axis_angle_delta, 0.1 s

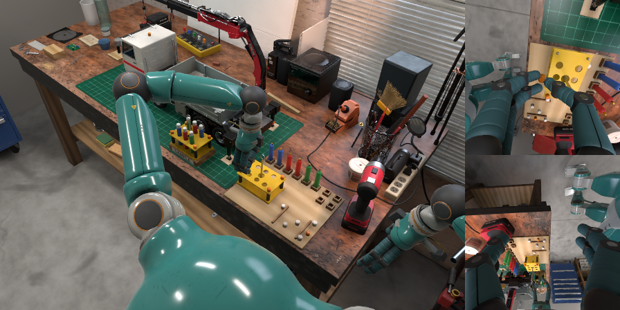R 360 -191 990, 4 33 -94, -99 12 0, 110, tips 0 -64 146, 12 63 147, -12 63 147. L 436 224 953, -4 2 -100, 100 -1 -4, 3, tips 0 11 145, 12 -12 147, -12 -7 146. Base. Camera -227 -184 1735, 60 41 -69, 57 -82 0

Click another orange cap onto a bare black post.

right position: 0.0 0.0 0.0; gripper: 11.0; thumb: 0.0 0.0 0.0; index: 0.0 0.0 0.0; middle: 0.0 0.0 0.0
left position: 2.4 2.3 -1.5; rotation: 0.82 0.57 0.00 0.5; gripper: 0.0; thumb: 0.0 -0.3 -0.1; index: 0.0 0.4 -0.1; middle: 0.0 0.0 0.0
